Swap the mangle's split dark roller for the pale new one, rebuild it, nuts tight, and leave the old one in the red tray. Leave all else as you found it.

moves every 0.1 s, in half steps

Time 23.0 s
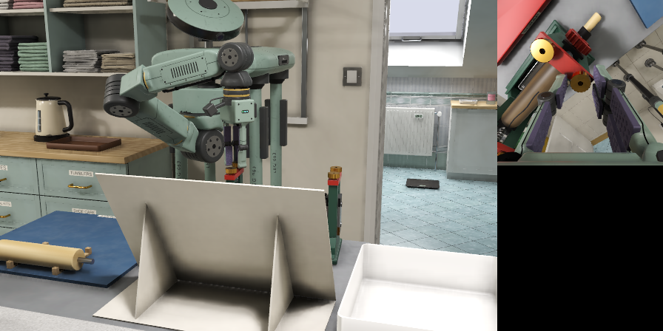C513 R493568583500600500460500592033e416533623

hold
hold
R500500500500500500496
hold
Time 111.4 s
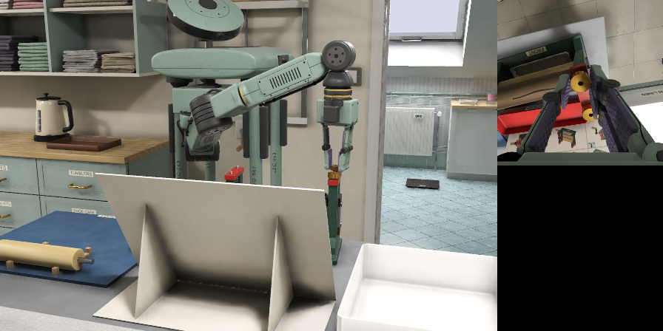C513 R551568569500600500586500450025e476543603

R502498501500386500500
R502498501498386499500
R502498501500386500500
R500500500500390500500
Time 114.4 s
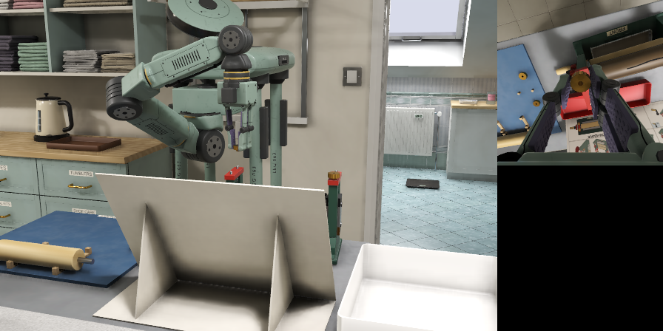C513 R490559589501600499581499441025e414534623

R382522542503582499500
R389542538503580499500
R398562535503580502500
R402576532503582502500
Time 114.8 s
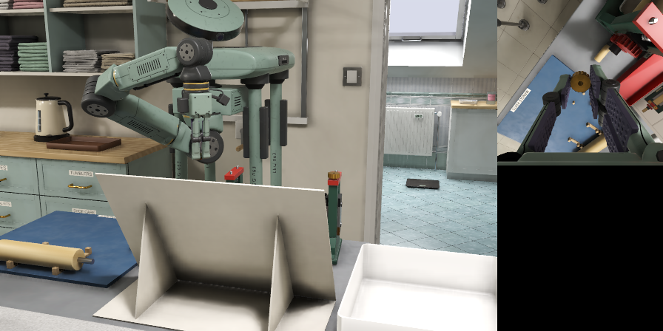C513 R465568597500600499531499405025e394536645

R407580531502580501500
R410582530500580500500
R413586529500580500500e462518603
R417586530500580500500
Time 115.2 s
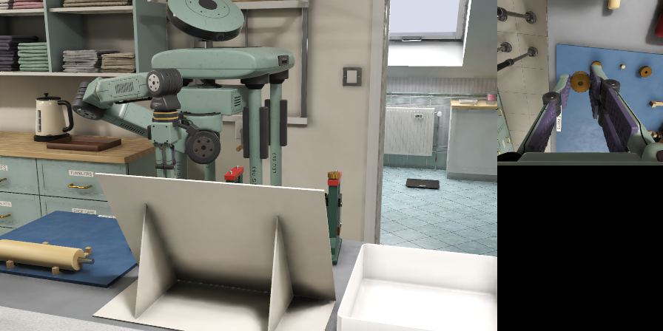C513 R445586604500600500470500405025e382541667

R426594526500580500500e472538574
R448600518500572500500e473554542
R469592509502548501500e481546521
R485574505e489532507
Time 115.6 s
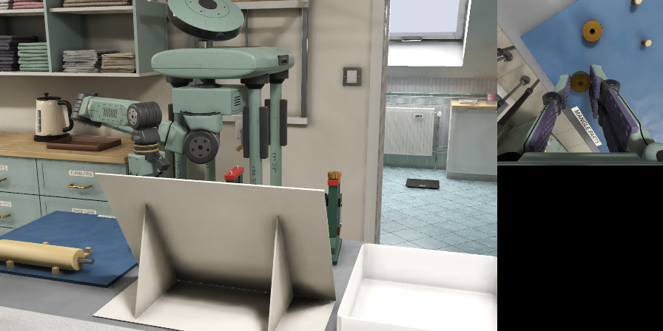C513 R432608608501600500427501432025e377550679

R496546502499502502500
R499520502
R500506500
R500502500
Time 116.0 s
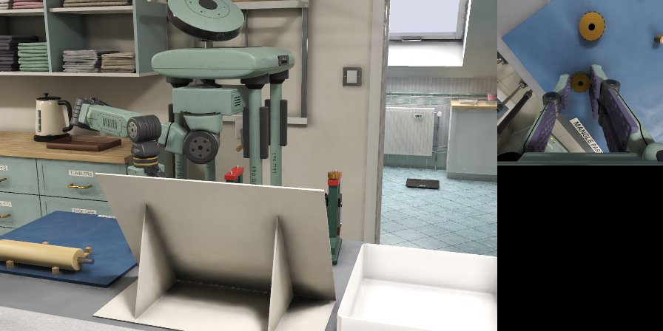C513 R432614608500600500426500433025e376553679

hold
hold
R500500500500500500511
hold
hold
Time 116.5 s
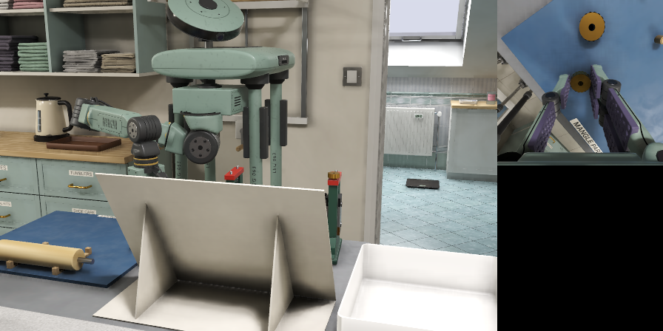C513 R432614608500600500426500432026e376553679

hold
hold
hold
R500494500
R500480500
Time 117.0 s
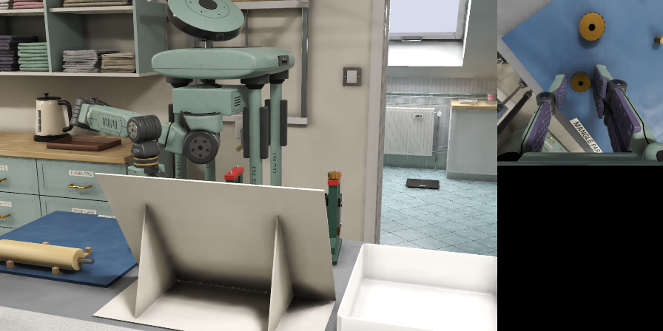C513 R432614608500600500426500432036e376553679

R503462499500504500504
R513442494500512500500
R527428486500524500500
R549416476500536500500e520464447
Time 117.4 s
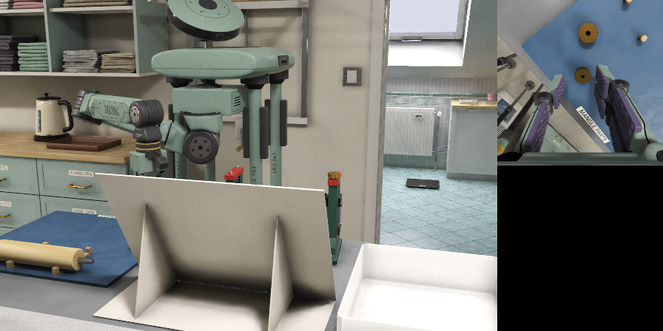C513 R435602607500600500420500440040e379545677

R568410468501544498500e524474421
R578410463501548498500e533466413
R581412462500548500500e542466411
R584412461500548500500e550462411
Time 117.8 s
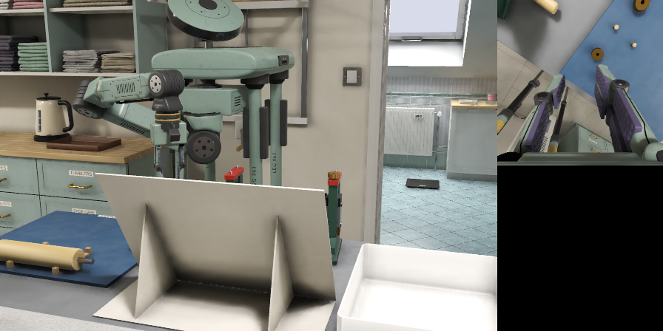C513 R451582599500600500404500471040e386538660

R583414459500548500500e557464413
R585416460500548500500e563472410
R589426460501548498500e569482408
R598442453500548500500e582476414
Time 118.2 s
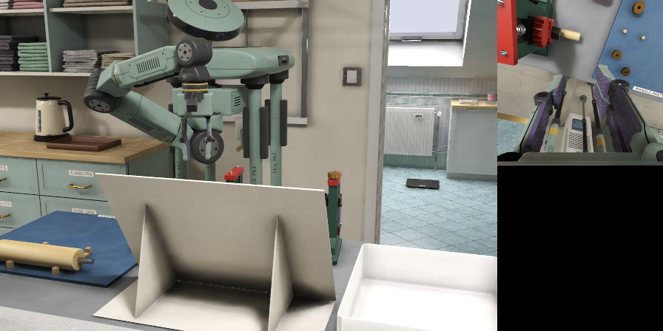C513 R467565592500600500400500503040e400532640

R605462449500548500500e591484414
R612482445498548499500e593502411
R614498445498548499500e597500423
R612504445498548499500e602504430
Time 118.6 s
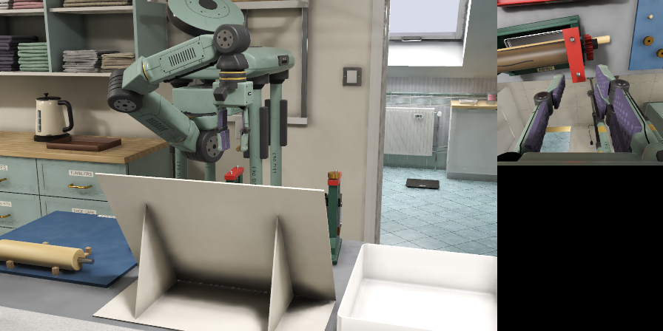C513 R494558579500600501410500543040e421529622

R614504445497548501500e609502442
R617506444498548499500e614494456
R616504446498548499500e620494467
R616502446498550499500
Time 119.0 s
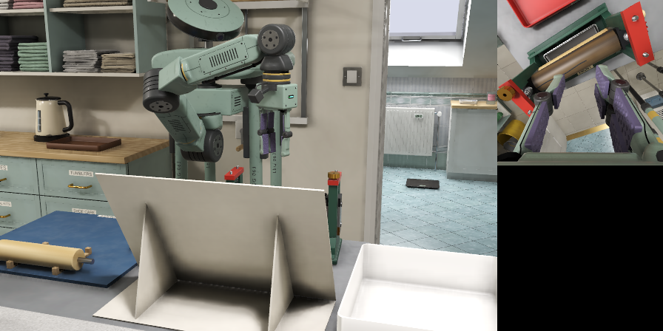C513 R519558568500600501431499572040e447529612

R612504445497548501500
R603508447496544500500
R589512455496536500500
R569520466497526501500
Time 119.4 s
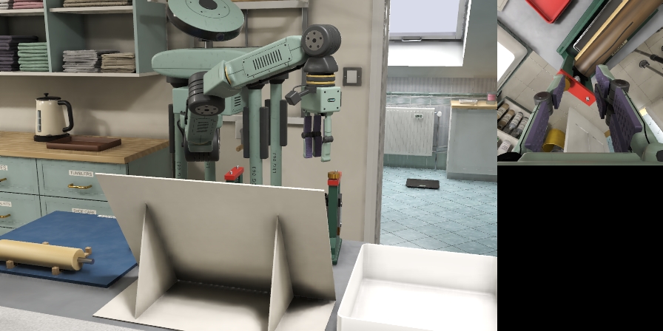C513 R541560558500600501458499591040e476532610

R544522477497516501500
R519514488
hold
R500500500498500499500
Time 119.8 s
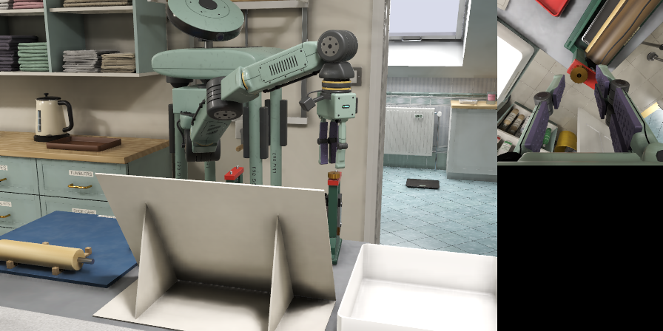C513 R547562555500600501464499593040e484534610

hold
R499510497
R499528497
R501538498
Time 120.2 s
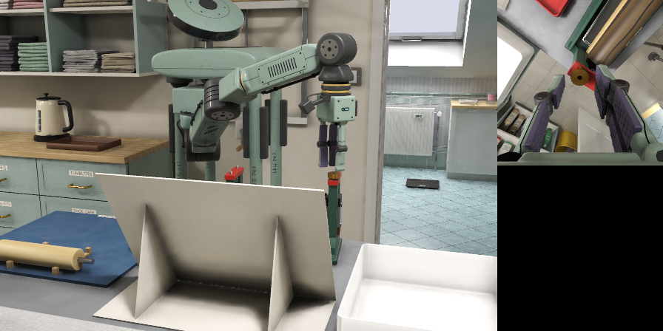C513 R547565555500600500464500593040e482535609

R501528498
R500512500
hold
R500500500
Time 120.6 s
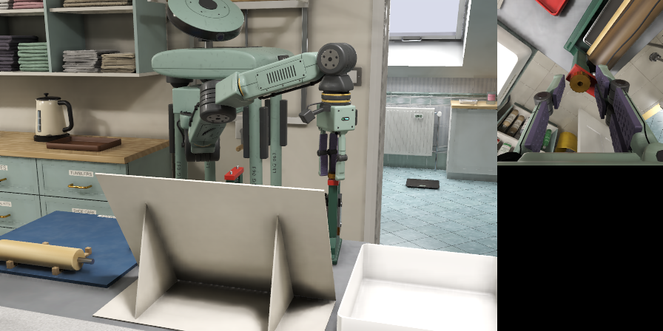C513 R547569555500600500464500593040e480536608

R501500498500500500480
hold
R500500500
hold
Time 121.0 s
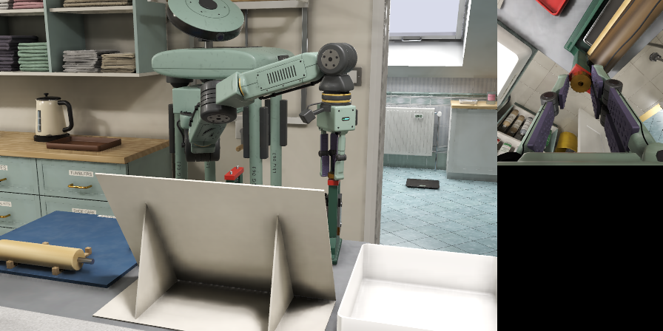C513 R547569554500600500464500593026e480536608

hold
hold
R500500500500500500492
hold
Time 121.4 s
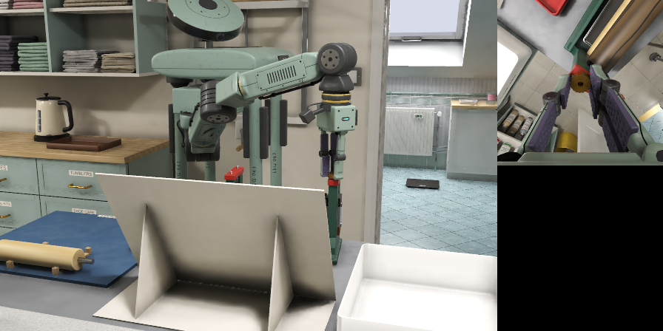C513 R547569554500600500464500593025e480536608

hold
hold
R500500500500454500504
R500500500500408500500
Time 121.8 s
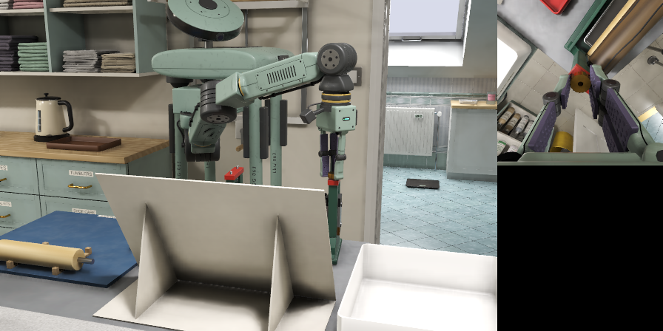C513 R547569554500600500452500588024e480537608

R500500500498394499500
R500500500498392499500
R500500500500390500500
R500500500500392500500
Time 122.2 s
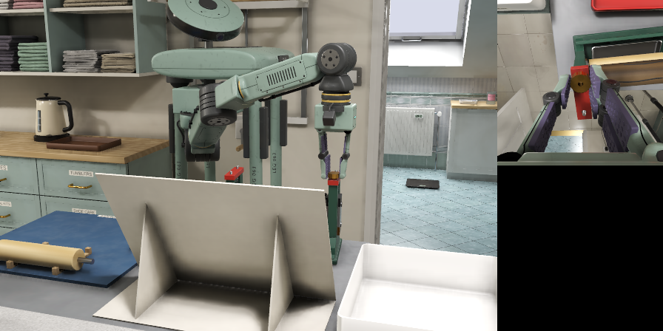C513 R547569555500600500403500524024e480538607

R500500500500394500500
R498500499500390500500
R498500499500394500500
R501500498500392500500
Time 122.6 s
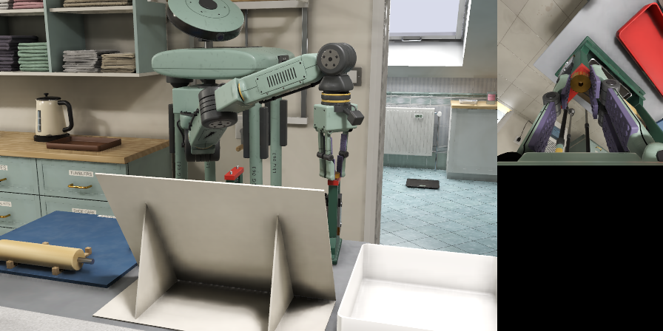C513 R547569555500600500416500445024e480540606

R501498498500392500500
R501498498500390500500
R501498498498390499500
R501498498499394497500
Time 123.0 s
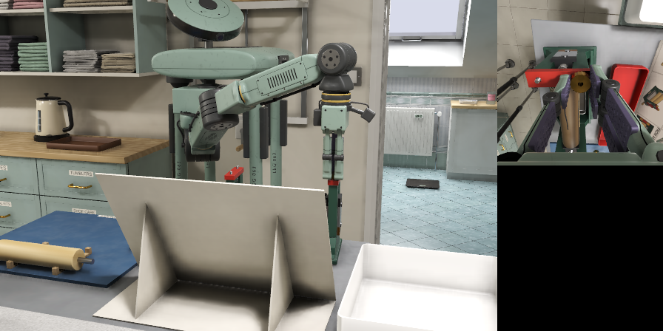C513 R547569555500600500484500401024e480541606

R501498498500394500500
R501498498500392500500
R501498498500394500500
R501498498500394500500
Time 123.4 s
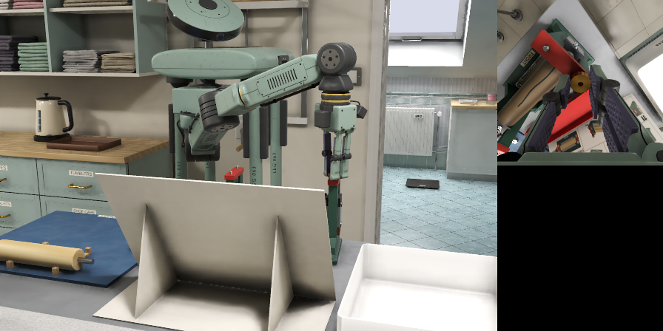C513 R547569555500600500560500420024e481542605

R501498498498390499500
R501498498500392500500
R501498498500390500500
R503498499500394500500
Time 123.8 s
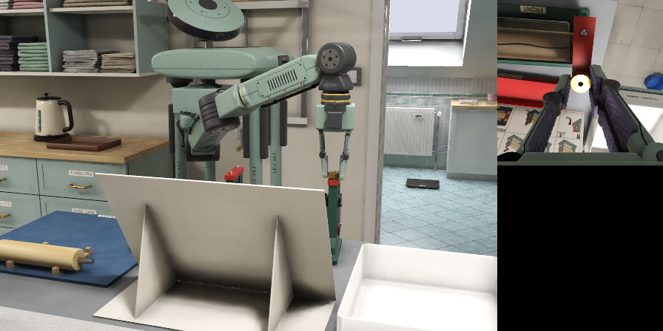C513 R547569554500600500600500492024e481543605

R503498499500394500500
R503498499500398500500
R503498499500436500500
hold
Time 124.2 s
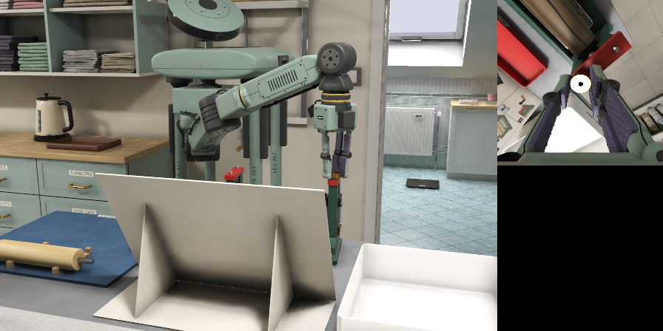C513 R547569554500600500583500555024e481543605

hold
R502498501499500497500
hold
hold
